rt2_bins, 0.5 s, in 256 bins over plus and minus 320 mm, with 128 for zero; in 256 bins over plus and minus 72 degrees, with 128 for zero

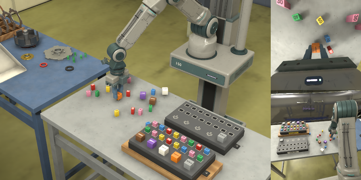R 587 -132 30, 0 1 -100, -100 2 0, 26. Camera 1736 888 1107, -64 -51 -57, -62 78 0

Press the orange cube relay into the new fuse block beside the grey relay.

0 128 148 144 128 128 159 254
